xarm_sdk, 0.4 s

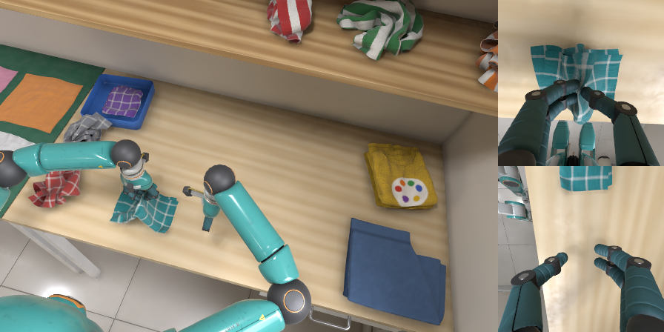R 494 -245 917, 3 15 -99, 100 5 4, 39, tips 0 -29 146, 12 28 147, -12 28 147. L 518 -24 868, -1 1 -100, 0 -100 -1, 0, tips 0 8 143, 12 -9 145, -12 -10 145. Base. Camera 109 -404 1842, 53 8 -84, 25 -97 6
right.set_servo_cartesian([494.5, -245.4, 916.8, 177.6, -8.4, 93.1])
right.set_gripper_position(266)
right.move_thumb(0.0, -28.7, 145.9)
right.move_index(11.5, 27.9, 146.7)
right.move_middle(-11.5, 27.8, 146.9)
left.set_servo_cartesian([518.3, -23.6, 867.8, -179.6, 0.3, -0.1])
left.set_gripper_position(2)
left.move_thumb(0.0, 7.9, 142.6)
left.move_index(11.5, -9.3, 144.6)
left.move_middle(-11.5, -9.5, 145.0)
base.move(0.0, 0.0, 0.0)

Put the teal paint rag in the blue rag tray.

right.set_servo_cartesian([494.7, -245.4, 916.4, 177.6, -8.4, 93.1])
right.set_gripper_position(264)
right.move_thumb(0.0, -28.9, 145.8)
right.move_index(11.5, 27.2, 146.7)
right.move_middle(-11.5, 28.0, 146.9)
left.set_servo_cartesian([520.1, -23.6, 909.0, -179.6, 0.3, 1.3])
left.set_gripper_position(0)
left.move_thumb(0.0, -14.6, 128.9)
left.move_index(11.5, 8.7, 135.5)
left.move_middle(-11.5, 9.4, 135.9)
